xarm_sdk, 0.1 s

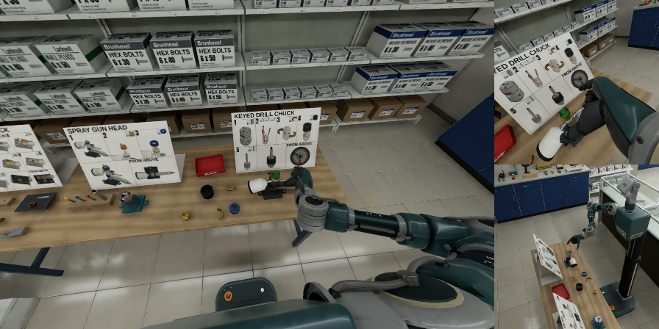R 451 -208 192, 66 39 -64, 51 -86 0, 72, tips 15 -12 123, 15 105 123, 6 43 75, -10 41 66, -21 39 60. Base. Head -8 52. Camera 126 -16 711, 61 -8 -79, -14 -99 0
arm.set_servo_cartesian([451.1, -208.3, 192.4, -179.8, -49.9, 30.3])
arm.set_gripper_position(636)
arm.move_thumb(15.0, -12.5, 122.8)
arm.move_index(15.4, 105.4, 123.5)
arm.move_middle(6.4, 43.2, 74.8)
arm.move_ring(-9.9, 40.6, 65.8)
arm.move_little(-21.5, 39.4, 59.6)
base.move(0.0, 0.0, 0.0)
head.move(-8.0, 52.1)

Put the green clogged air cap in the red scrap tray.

arm.set_servo_cartesian([452.8, -207.6, 190.6, -179.8, -49.9, 30.3])
arm.set_gripper_position(621)
arm.move_thumb(15.0, -10.0, 123.3)
arm.move_index(15.4, 103.4, 123.9)
arm.move_middle(5.9, 43.5, 75.4)
arm.move_little(-21.2, 39.5, 59.6)
base.move(0.0, 0.1, 0.0)
